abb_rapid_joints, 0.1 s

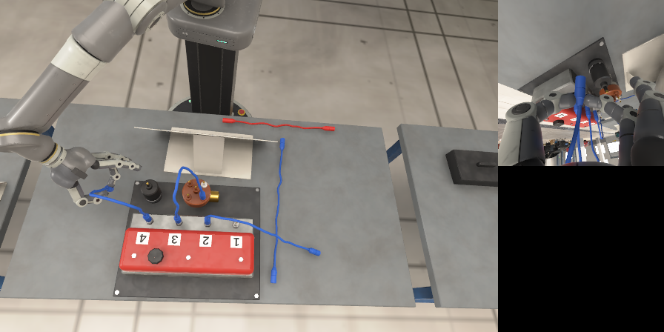R joints 4 63 -34 70 32 94 125, 697 -124 165, 3 51 -86, -91 37 19, 11, tips 0 -20 158, 30 95 176, 0 14 159, -30 95 176. Torso joints 898. Base. Camera 955 244 1055, -43 2 -90, -18 98 11
MoveAbsJ [3.8,62.9,-33.8,70.5,31.6,93.8,125.3], vmax, fine, tool0;
g_MoveTo 11.0;
Set_thumb [0.0,-20.2,157.5];
Set_index [30.3,94.5,175.8];
Set_middle [0.0,14.2,159.4];
Set_ring [-30.3,94.6,176.0];
Set_torso [898.3];
Set_base [0.0,0.0,0.0];

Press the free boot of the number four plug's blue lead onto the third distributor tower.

MoveAbsJ [3.7,58.5,-28.7,78.0,34.9,93.6,117.0], vmax, fine, tool0;
g_MoveTo 0.0;
Set_thumb [0.0,-2.1,147.2];
Set_index [30.3,94.2,175.9];
Set_middle [0.0,-14.0,140.6];
Set_ring [-30.3,95.1,175.8];
